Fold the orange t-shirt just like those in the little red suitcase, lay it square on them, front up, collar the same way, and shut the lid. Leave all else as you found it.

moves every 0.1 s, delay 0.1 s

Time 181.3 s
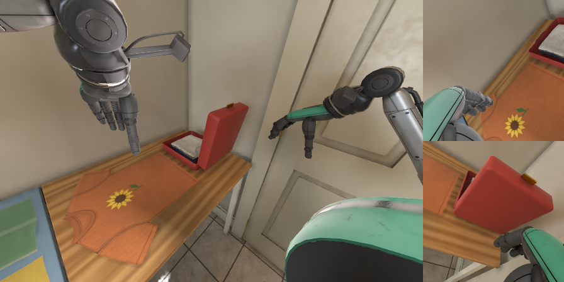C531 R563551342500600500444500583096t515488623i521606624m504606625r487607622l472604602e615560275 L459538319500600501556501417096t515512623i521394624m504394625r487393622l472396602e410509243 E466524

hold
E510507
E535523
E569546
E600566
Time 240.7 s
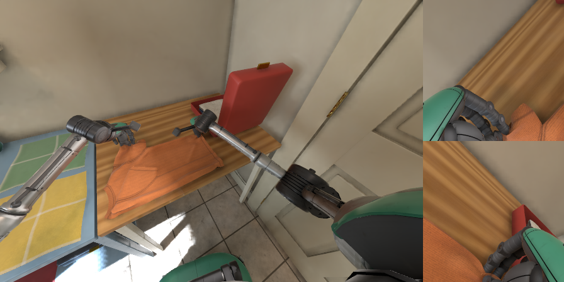C545 R489616376508598519461485591000t516542623i522557626m504557626r488550622l473552610e563585295 L420606350497599510526510404000t516453622i528448624m504446625r487451622l472449610e402580243 E483538

R503496495504500502500 L507489488502497501500
R502496495504499502500 L507490487502496501500
R503497495504499501500 L508491486502496501500
R503497494504499501500 L509492485502497501500
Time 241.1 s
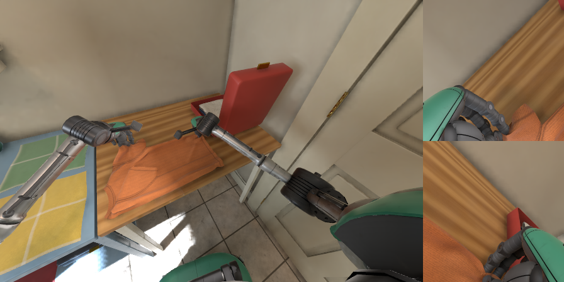C545 R490614375505597525461479590000t516542623i522557626m504557626r488550622l473552610e566586293 L423602345496599513531514406000t516453622i528448624m504446625r487451622l472449610e401581240 E483538

R503497494504499502500 L510494484502497501500
R504497494504499502500 L510494483503496501500
R504498494504498502500i499490496 L510495483503496501500
R504498494504498502500 L509497483502496501500e497502491
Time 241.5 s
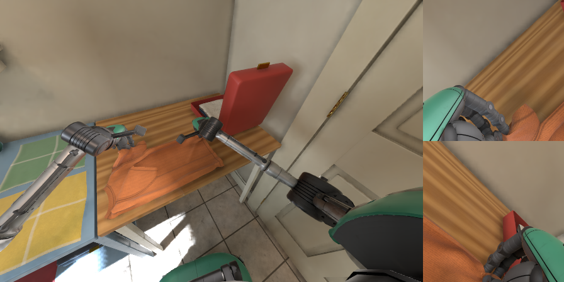C545 R491613372503595530460473588000t516542623i522557626m504557626r488550622l473552610e570587291 L427599339494598517536518408000t516453622i528448624m504446625r487451622l472449610e401583236 E483538

R504499494504499501500 L509499484502497501500
R503500494503499501500 L509501484502497501500
R503501494503499501500 L509504484503497501500
R504502494503499502500 L509507485503497502500
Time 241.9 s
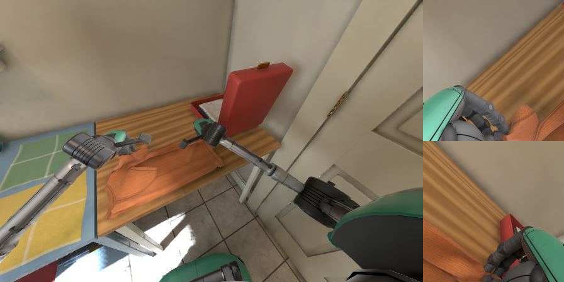C545 R493612370500594535458468585000t516542623i522557626m504557626r488550622l473552610e575588288 L430599332491598520540522411000t516453621i528448624m504446625r487451622l472449610e400584232 E483538

R503503494504499502500 L509509486502497502500i491515493
R503502495504499502500 L509509486502497501500
R503503496503499501500 L508509487503497501500
R503502496503499501500 L507509488503497501500l500501500
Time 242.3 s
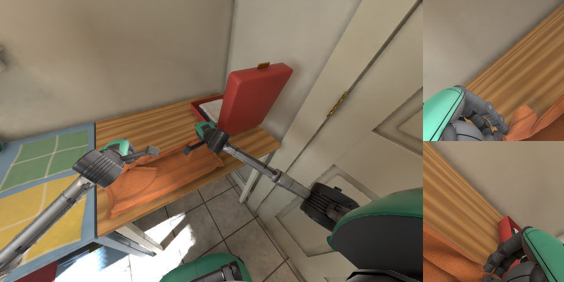C545 R494613368497592540458462583000t516542623i522558626m504557626r488550622l473552610e578589284 L434602326488596524543526414000t515453621i527448625m504446625r487451622l472449610e401586228 E483538

R502503496503499501500 L506509489502497501500
R502502496503499501500 L506510489501497501500
R502503497502499501500 L506510490501497501500
R502502497502499501500 L506509492502497501500
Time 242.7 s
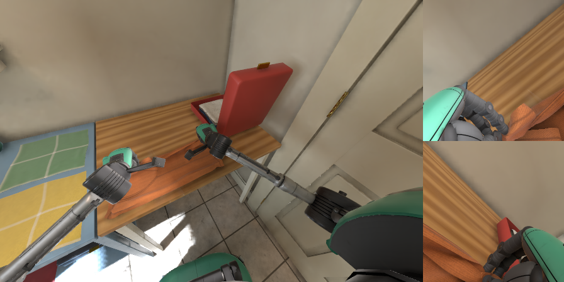C545 R495614366495590544458459580000t516542623i522558626m504557626r488550622l473552610e580590282 L436606322486596526546530417000t515453621i527448625m504446625r487451622l472450610e402588224 E483538

R502503498502499501500 L505509492502498501500
R502503498502499501500 L504509493501498501500
R501502498502499501500 L504509493501498501500
R501502498502499501500 L504508494501498501500e501501497
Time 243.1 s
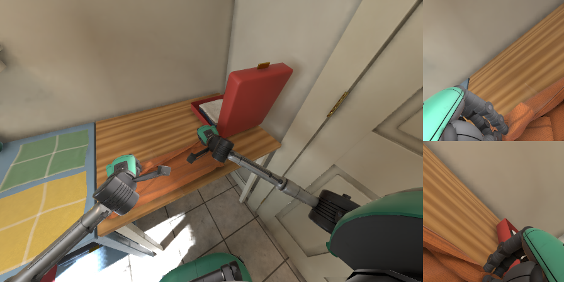C545 R495615366493589546457456579000t516542623i522558626m504557626r488550622l473552610e582590280 L438610319484595528549532419000t515453621i527448625m504446625r487451622l472450610e404590221 E483538

R501502498 L502506496
L500503498500499500500
L500501499
hold
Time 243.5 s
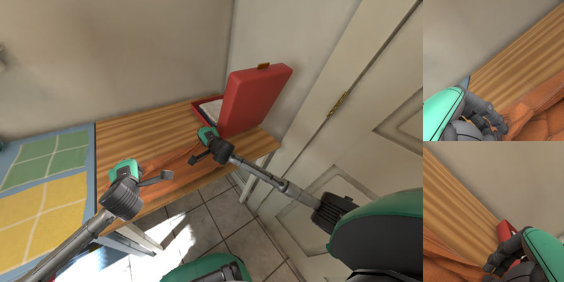C545 R496616365492588547457454578000t516542623i522557626m504557626r488550622l473552610e583591279 L439612318483594528550533420000t515452621i527448625m504446625r487451622l472450610e404591220 E483538

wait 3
R500500499 L501502499
R501500498499500499500 L502504497500499500500
R502500497497500499500 L502506496499499500500
R502500497497500499500 L502506495499499500500
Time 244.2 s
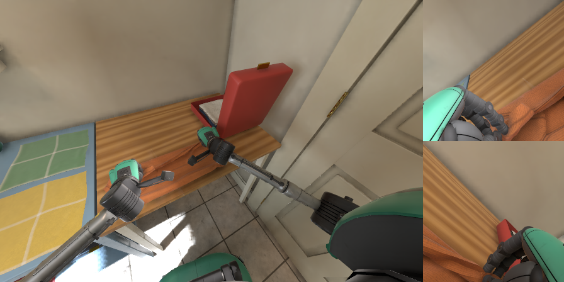C545 R496616365493588547457455578000t516542623i522557626m504557626r488550622l473552610e583591279 L439613317483594528550533420000t515452621i527448625m504446625r487451622l472450610e404591220 E483538

R502500498497500499500 L502506496499499499500
R501501498497500499500 L502505496499499499500
R501500498496501498500t500507497i499492497m500496498r500502500l500502500 L502503497498500499500t503484492i493512495m501506498r500498500l500497500
R501499498494501497500t499499500i499497499m500499499r500506500l500505500 L502501497496500498500t501499499i494504498m500501499r500494500l499493500
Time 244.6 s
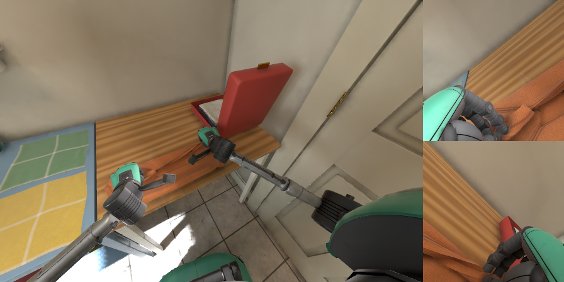C545 R497616364494590543456459580000t516542623i522557626m504557626r488550622l473552610e584590280 L440616315483595526552531420000t515452621i527448625m504446625r487451622l472450610e405592219 E483538

R501498498493501497500t499491501i499503499m500504499r500507500l500508500 L501499498496500497500t500514502i495493500m500493500r500492499l500489500
R501499498493501497500t499492502i499502500m500502500r500507500l499507500 L501498498496500497500t501512503i497496500m500497500r500493500l500495500
R501499498493501497500t499487501i500508500m500507500r500509500l501507500e497495509 L501498498496500498500t502517503i497491500m500493500r500492500l500493500
R501498498493501497500t500495500i500503500m500502500r500505500l500505500 L502499498496500498500t501508502i499495501m500497501
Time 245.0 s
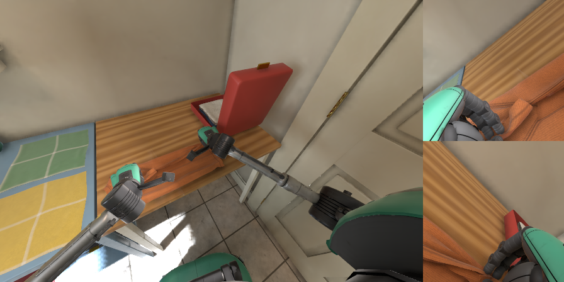C545 R497617362498594535456468584008t515536624i521559625m504560625r488557621l473559610e582589282 L441616314486597521553525419004t515462623i522443625m504441625r487444621l472441610e405592219 E483538

R502498498493501497500t500493500i500507500m500507500r500509500l501507500 L502499498496500497500t500508500i500492500m500492500r500491500l500491500
R501499498493501497500t500499500i500502500m500501500r500503500l500504500 L501499497496500497500t500501500i501498500m500498500r500496500l501496500
R501499498493501496500t500494500i500506500m500506500r500507500l500507500 L501499497496500497500t500505500i501494500m500494500r500492500l501492500
R501498498494501497500t500496500i500504500r500504500 L501499498496500498500t500504500i500495500m500496500
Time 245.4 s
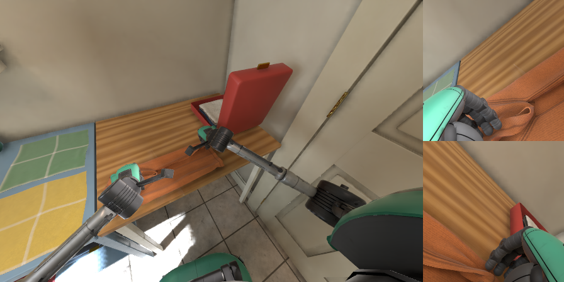C545 R498616361503597525456479587022t515528624i521565625m504565625r488566621l473567610e581587286 L442616313490598516554518418021t515471624i521436625m504435625r487436621l472434610e406592220 E483538

R500499499496501498500 Lt500504500m500496500
R500499500
hold
hold
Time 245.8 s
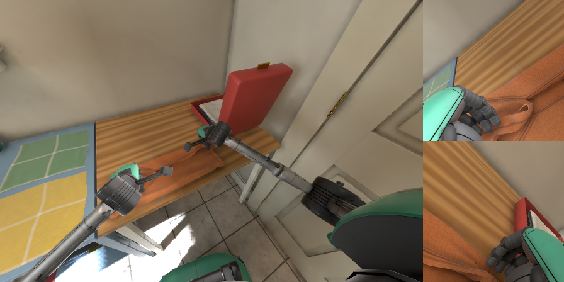C545 R498616361506598519456486589029t515525624i521569625m504569625r488570622l473571610e579587287 L442616312492599512554514417029t515475624i521431625m504431625r487430621l473428610e406592221 E483538

hold
R500500500498500499500 L500500499498500498500
R500500500496500498500 L500499499496500497500
R500499499494501498500 L501499499495500496500
R501499499494501497500 L501499499494500496500
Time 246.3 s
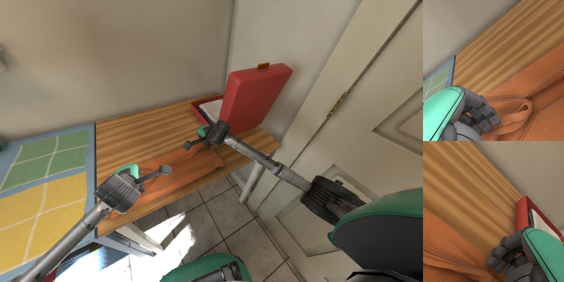C545 R498616361508598516456489589030t515525624i521569625m504569625r488570622l473571610e578586288 L442616312494599509554511417029t515475624i521431625m504431625r487430621l473428610e406592221 E483538

R501499499493501497500 L501499498494500496500
R501500497493501497500 L501499498494500496500
R502500496494501497500 L502500496494500497500
R503500495495501498500 L503499495495500497500
